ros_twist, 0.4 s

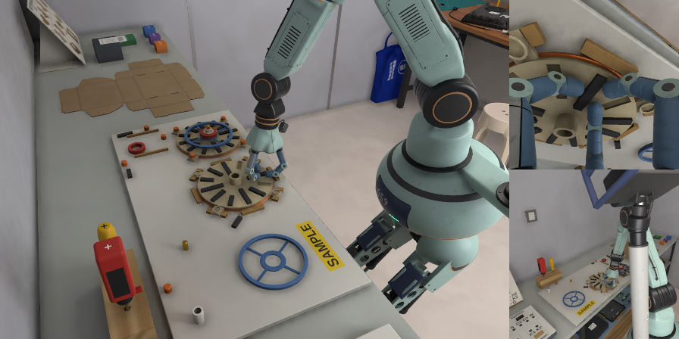R 361 -144 24, 12 8 -99, -11 99 6, 22, tips 0 -21 132, 16 10 132, -16 10 132. Base. Camera 644 650 678, -25 -76 -60, -95 32 0

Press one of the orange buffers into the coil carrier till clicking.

twist: {linear: {x: 0.000, y: 0.000, z: 0.016}, angular: {x: 0.00, y: 0.00, z: 0.00}}
gripper: {position: 0.029}
thumb: {thumb_x: 0.000, thumb_y: -0.005, thumb_z: 0.000}
index: {index_x: 0.007, index_y: 0.003, index_z: 0.001}
middle: {middle_x: -0.007, middle_y: 0.001, middle_z: 0.001}
cmd_vel: {linear: {x: 0.000, y: 0.000}, angular: {z: 0.000}}
